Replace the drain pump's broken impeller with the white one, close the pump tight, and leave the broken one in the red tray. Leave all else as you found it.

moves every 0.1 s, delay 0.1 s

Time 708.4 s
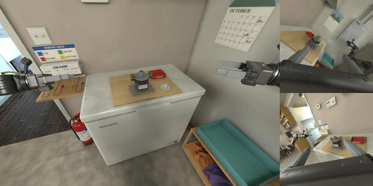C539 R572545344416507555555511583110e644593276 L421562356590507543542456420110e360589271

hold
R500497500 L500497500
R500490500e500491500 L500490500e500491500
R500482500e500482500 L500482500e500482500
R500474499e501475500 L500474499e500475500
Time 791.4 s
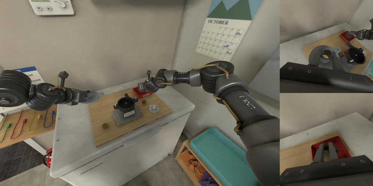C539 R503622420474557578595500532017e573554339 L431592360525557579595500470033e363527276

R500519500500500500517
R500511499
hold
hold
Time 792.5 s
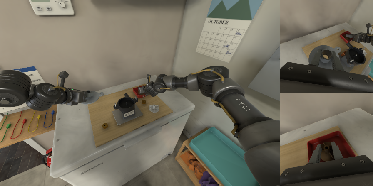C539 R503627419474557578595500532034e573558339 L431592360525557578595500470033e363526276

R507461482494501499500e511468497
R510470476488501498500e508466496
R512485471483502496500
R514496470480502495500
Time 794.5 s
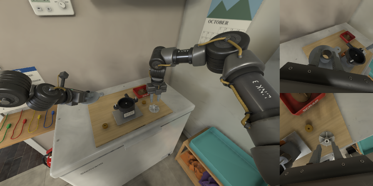C539 R523620374500600500598500519034e567531336 L431592360525557579595500470033e363527276

R500503500
hold
hold
hold
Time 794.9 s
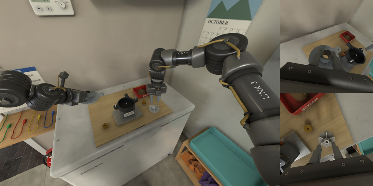C539 R523621374500600500598500519034e567531336 L431592360525557579595500470033e363527276

R501507500
R502514500
R502520501
R501521501
R501518500
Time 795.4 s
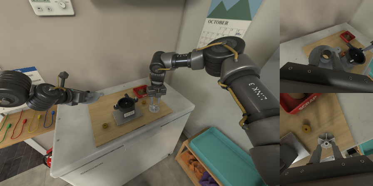C539 R523626374500600500598500519034e567534337 L431592360525557579595500470033e363527276

R500514500
R500507500
hold
hold
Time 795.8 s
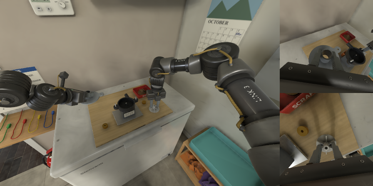C539 R523631375500600500598500519034e567538338 L431592360525557579595500470033e363527276

R500499499500500500466
hold
R500500500
hold
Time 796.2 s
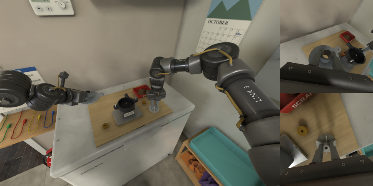C539 R523631374500600500598500519017e567538338 L431592360525557579595500470033e363527276

hold
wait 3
R500491500
R500481500
R500468500
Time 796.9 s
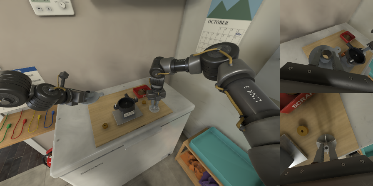C539 R523631374500600500598500519016e567538337 L431592360525557578595500470033e363527276

R500459499
R500451499
R497447499
R488449496e485463487
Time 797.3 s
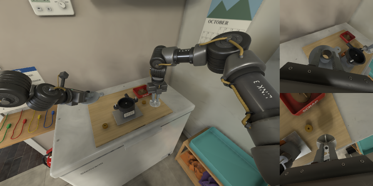C539 R523615375500600500598500519016e568528335 L431592360525557579595500470033e363527276

R477455493e476463485
R463468489
R453482486
R448493485
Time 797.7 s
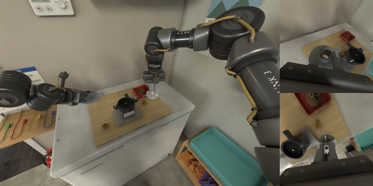C539 R515598372500600500598500519016e560516330 L431592360525557579595500470033e363527276

R447498485e456498493
R447501485e454497490
R449500485
R456502487
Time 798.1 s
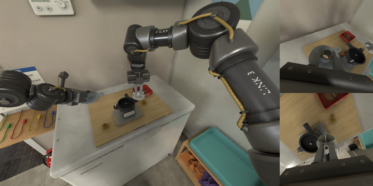C539 R491596365500600500598500519016e538514326 L431592360525557578595500470033e363527276

R465505489
R478509494
R489511497
R497510499
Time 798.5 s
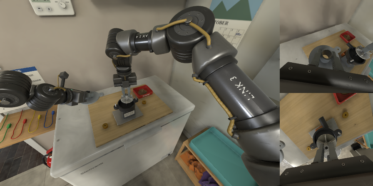C539 R479599362500600500598500519016e529518324 L431592360525557579595500470033e364527276

R500507500
R501504500
R501503500
hold
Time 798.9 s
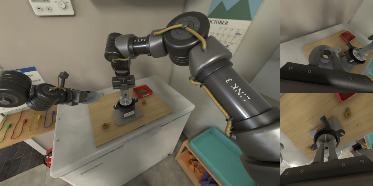C539 R478601362500600500598500519016e529519325 L431592360525557579595500470033e363527276

hold
hold
R500505500
R500510500
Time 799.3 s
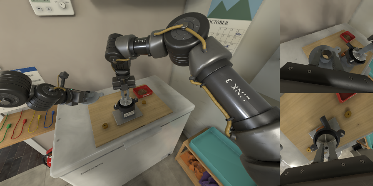C539 R478602362500600500598500519016e529519325 L431592360525557579595500470033e363527276

R500511501
R500508501
R500506500
R500505499
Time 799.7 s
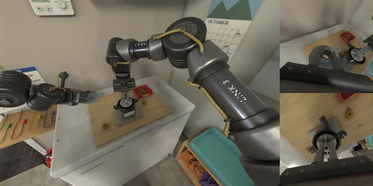C539 R478606362500600500598500519016e529522326 L431592360525557578595500470033e363527276

R500503499
R500504499
R500505499
R500507499
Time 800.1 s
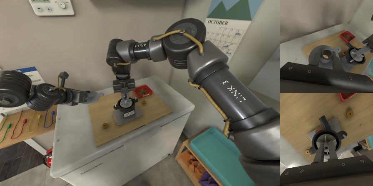C539 R478606362500600501598500519016e529522327 L431592360525557579595500470033e363527276

R500510499
R500513499
R500516499
R500519499
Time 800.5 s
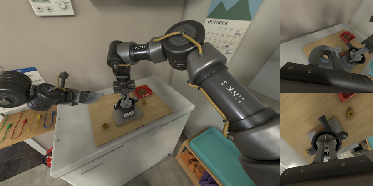C539 R478608362500600501598500519016e529523327 L431592360525557579595500470033e363527276

R500520499
R500518499
R500516499
hold
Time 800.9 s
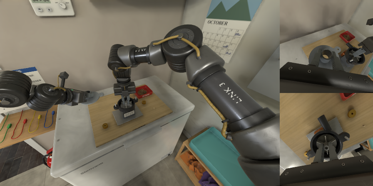C539 R478612363499600501598500519016e529526329 L431592361525557579595500470033e363527277

hold
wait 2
R500505499
R500499499
R500497499
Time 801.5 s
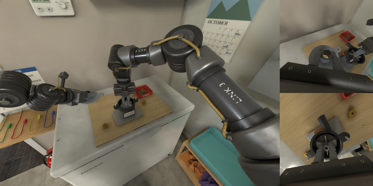C539 R478612362500600501598500519016e530525328 L431592360525557579595500470033e363527276

hold
hold
hold
hold
R500497499500500500518
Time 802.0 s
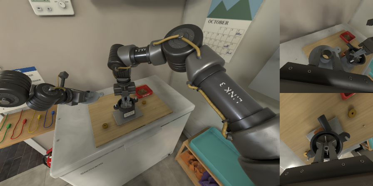C539 R478612362500600500598500519016e529525328 L431592360525557578595500470033e363527276

hold
hold
hold
hold
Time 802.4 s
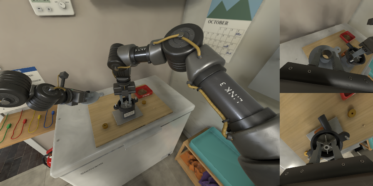C539 R478611362500600500598500519034e529525328 L431592360525557579595500470033e363527276

hold
R501499500
R501489500
R501476501500500500514
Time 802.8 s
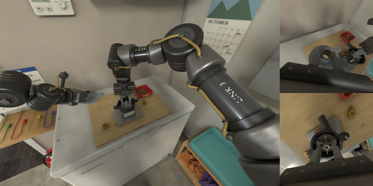C539 R479610362500600500598500519034e529525328 L431592360525557578595500470033e363527276

R505464505
R512462510
R526479522
R537499533 L502500500
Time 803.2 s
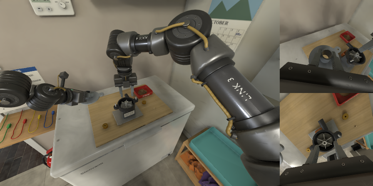C539 R482597365500600500598500519048e530518325 L431592360525557579595500470033e364527276

R543513539 L511500502
R544517539 L522500503
R541524536 L537500503
R535531531 L547500503e541486533
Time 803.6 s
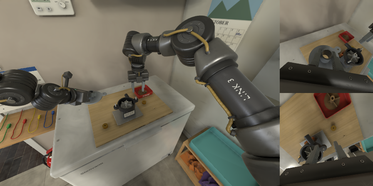C539 R498602380500600500598500519048e536521328 L436592361525557578596500470033e366526278

R523539519 L554500504e550485536
R512543510 L556500505e554485534
R503536503 L557501505e557488532
R499525500 L555500504e558489527
